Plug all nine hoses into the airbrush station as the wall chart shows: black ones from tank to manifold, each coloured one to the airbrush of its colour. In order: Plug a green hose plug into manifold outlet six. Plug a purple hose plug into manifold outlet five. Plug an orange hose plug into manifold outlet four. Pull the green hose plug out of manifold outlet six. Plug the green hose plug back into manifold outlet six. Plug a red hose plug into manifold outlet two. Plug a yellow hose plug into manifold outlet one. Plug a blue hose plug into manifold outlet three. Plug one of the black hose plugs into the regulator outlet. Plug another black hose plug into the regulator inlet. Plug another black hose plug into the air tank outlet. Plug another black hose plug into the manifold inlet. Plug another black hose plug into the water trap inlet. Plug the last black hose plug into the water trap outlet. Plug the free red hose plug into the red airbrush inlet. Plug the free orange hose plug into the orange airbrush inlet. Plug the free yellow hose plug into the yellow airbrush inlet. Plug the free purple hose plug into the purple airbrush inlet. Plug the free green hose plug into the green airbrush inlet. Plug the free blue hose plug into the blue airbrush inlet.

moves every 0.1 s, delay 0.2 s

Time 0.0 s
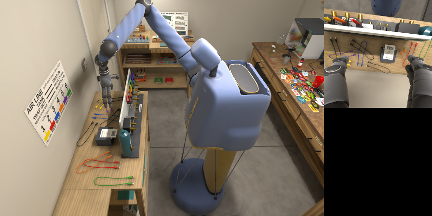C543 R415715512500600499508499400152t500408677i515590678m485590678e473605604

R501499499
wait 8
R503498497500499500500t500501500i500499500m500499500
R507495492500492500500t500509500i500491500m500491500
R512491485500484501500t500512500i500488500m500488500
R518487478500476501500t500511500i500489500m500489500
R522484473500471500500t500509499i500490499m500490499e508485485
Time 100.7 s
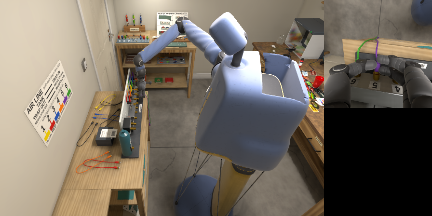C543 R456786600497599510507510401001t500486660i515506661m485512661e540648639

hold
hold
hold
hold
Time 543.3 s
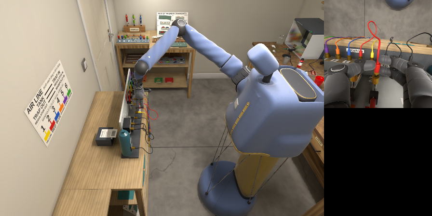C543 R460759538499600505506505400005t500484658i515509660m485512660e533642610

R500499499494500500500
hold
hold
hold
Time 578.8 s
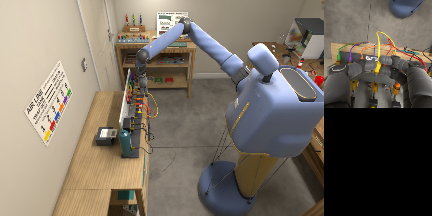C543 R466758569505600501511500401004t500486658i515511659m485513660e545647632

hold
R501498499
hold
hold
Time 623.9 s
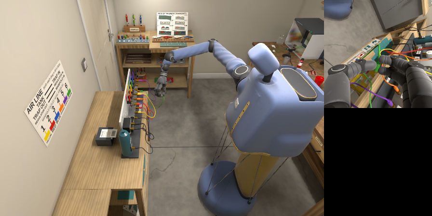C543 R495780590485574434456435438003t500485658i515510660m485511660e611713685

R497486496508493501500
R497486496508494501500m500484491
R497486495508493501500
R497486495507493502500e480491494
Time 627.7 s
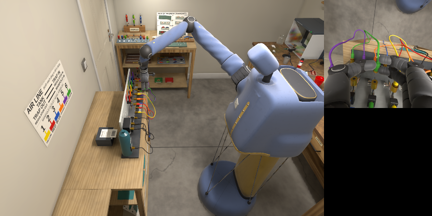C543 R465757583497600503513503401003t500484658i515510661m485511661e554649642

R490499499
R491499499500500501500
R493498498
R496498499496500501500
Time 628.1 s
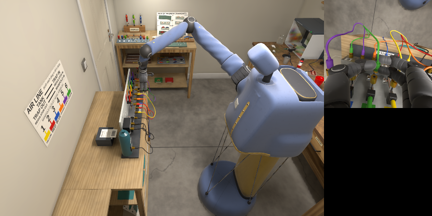C543 R460758583492600501517502402003t500484658i515510661m485511661e554650643

R497498499492500501500m500487493
R498499500490500500500m500486493
R499499500491500500500t500516490i500486491m500485491
R499499499494500500500t500518489i500485490m500483490
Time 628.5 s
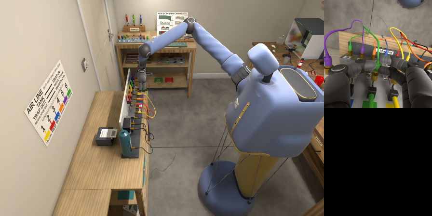C543 R458758583492600497517499402003t500484658i515510661m485510661e555652645

Ri500484490
hold
hold
hold
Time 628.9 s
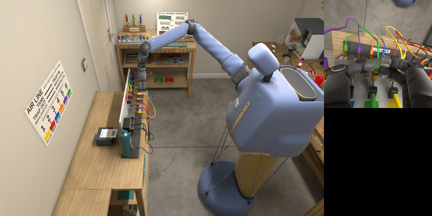C543 R458758583492599487517488402003t500485658i515510661m485510661e557655649

hold
hold
R498499499500501500500
R496499499500503500500
R494499499e494498494
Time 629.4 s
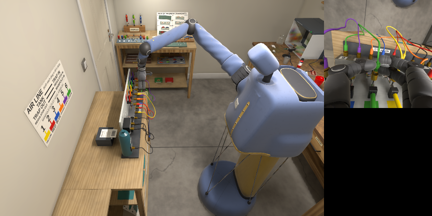C543 R458758583492599487517488402003t500485658i515510661m485510661e557655649

R493499499501500499500e492496492
R493498500504498499500
R496498500508497498500
R497498498510499499500
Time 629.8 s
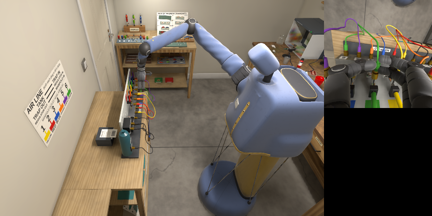C543 R456757583492599487515489402003t500485659i515510661m485510661e556654648

R497498497509503500500
R498499497502505501500
R498499498495505503500
R498499500493501502500
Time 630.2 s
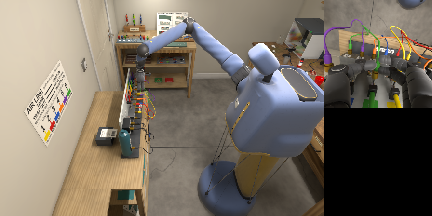C543 R456757583493600499516500401003t500485658i515510661m485510661e552650642

R498498501495497499500
R499498499
R500499498
R500499498499500500500
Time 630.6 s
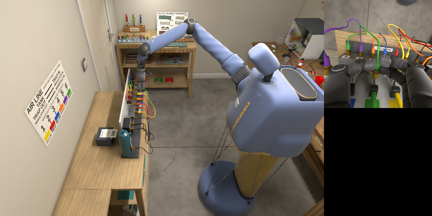C543 R456758583491599492514493401003t500485658i515510661m485511661e554653646

hold
hold
Rt500516490i500487491m500485491
R500498498500501500500t500508495i500496495m500495495
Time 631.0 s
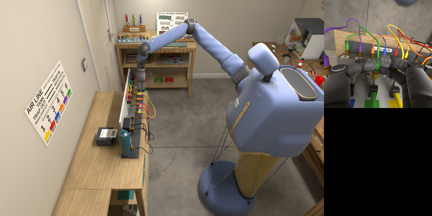C543 R456758583491599491515492401003t500485658i515510661m485511661e555654647

Rt500497499i500507498m500506498
R501498498500500500500t500493500i500510499m500510499
R501498498t500492501i500510500m500510500
Rm500507501
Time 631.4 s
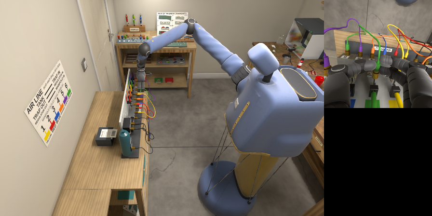C543 R456758583491599491514492401007t500483658i515514660m485513659e555654647

Rt500498500i500503500m500502500
R503497499
R509490499t500501500i500499500m500499500
R518482499
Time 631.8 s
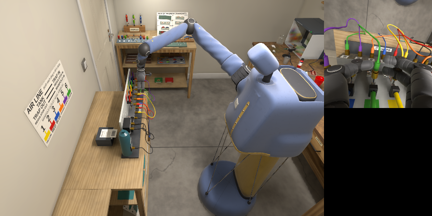C543 R456758582491599491515492401022t500477658i515521660m485521660e555654647

R535480499501500500500e523494515
R550484499e532495521
R554494499495502499500e540506530
R551503500487505498500e548524540
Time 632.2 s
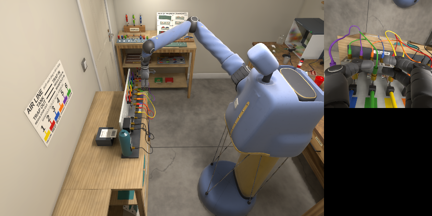C543 R466752583491599492514493401020t500478659i515521660m485520660e561652651

R544513501481509497500e550541544
R537523500477512496500e550552542
R531531499475513494500e549557538
R526541499473516492500e548560533
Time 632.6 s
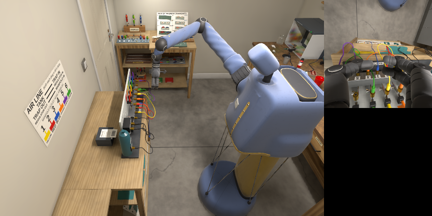C543 R486754583491596474505474403020t500478659i515520660m485520660e580660666

R522549498473519490500e544559526
R517556497474520489500e539552520
R513559497476521489500e533544514
R510560498478521489500
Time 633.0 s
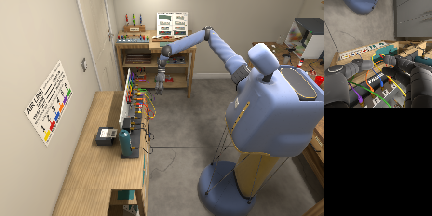C543 R496772582493582443478443421020t500478659i515520660m485520660e598682680

R509559498480520489500
R508559499482520490500
R506558500484520491500
R504555501486519492500e501517500
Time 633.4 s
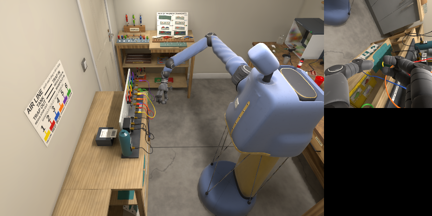C543 R500797580488564424447431450020t500478659i515520660m485520660e607697685

R502552501487518493500
R501549502488518493500
R501548504489518494500
R499545505489517495500
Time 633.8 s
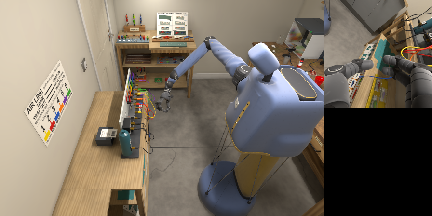C543 R500819580475551418429433479020t500478659i515520660m485520660e607705685

R498544505490517495500e482526493
R497543505490517496500e480527492
R496541506490517497500e481531491
R496540507490517498500e482537489
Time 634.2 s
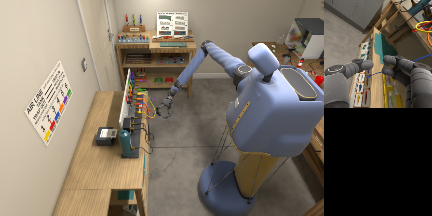C543 R498838582461542418421439507020t500478659i515520660m485520660e602714683

R495539506490517498500e483539488
R495538506490517498500e484543486
R494536506490517499500e487545485
R495537506490518499500e490549483
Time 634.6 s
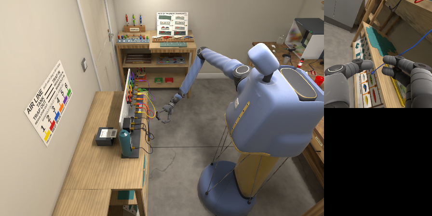C543 R495854585445533424423446533020t500478659i515520660m485520660e595727678

R495537505489519500500e491553480
R495536505489519500500e492555477
R494536504488519500500
R492536504487521501500
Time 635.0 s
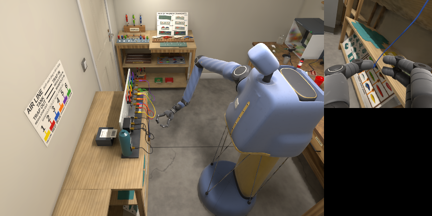C543 R492869588428524434432455558020t500478659i515520660m485520660e590745672

R493537503486522501500
R492538502485524501500e504568461
R490539502482527502500e505573452
R488537500482528503500e512573448
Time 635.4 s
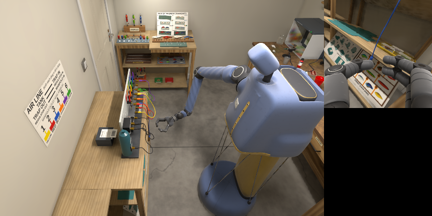C543 R487884590413513453451469582020t500478659i515520660m485520660e590768661

R489533498483526503500e522568450
R491526498485523502500e526557456
R494519499489518501500e525544464
R497511500494512501500e518528475
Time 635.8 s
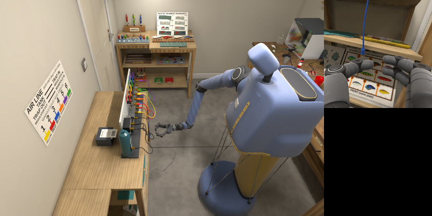C543 R481898591401503483483492598020t500478659i515520660m485520660e595795643

R500505500497506500500
R501502500
hold
hold
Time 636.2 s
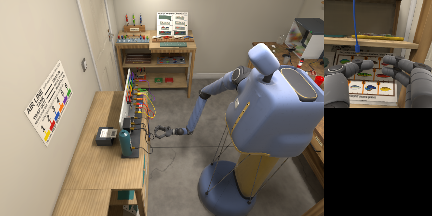C543 R480902592400501496496501600020t500478659i515520660m485520660e603807633

hold
R498494490500501502500t500497500i500503500m500503500e504507493
R496490480500501504500e509513487
R495488472499500505500e513518482
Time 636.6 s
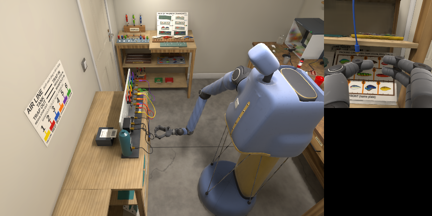C543 R480903591400501497497501600020t500478659i515520660m485520660e603808633

R493486471499500506500e514519480
R488487471499500506500e510519477
R483488477500500505500e505517477
R480491485500500503500e501512482
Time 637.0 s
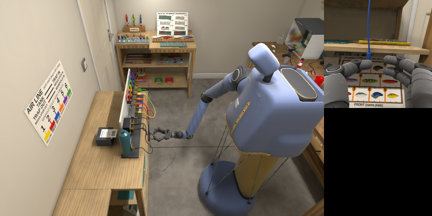C543 R477898580400494498497502600026t500475659i515523660m485523660e608814627

R480494492e497507488
R484496498e494502494
R488496500
hold
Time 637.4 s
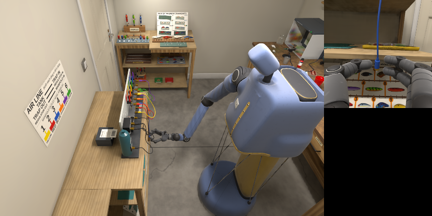C543 R469895574400491498498502600026t500475659i515523660m485523660e609819620

R498498499
hold
R500498499
hold
R500498499500499499500
R499498498500499498500
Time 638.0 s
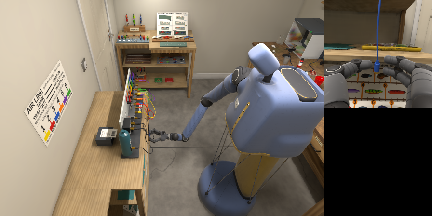C543 R467895574400491498498502600026t500475659i515523660m485523660e607819619

R499498498500499498500
R500498499
hold
hold
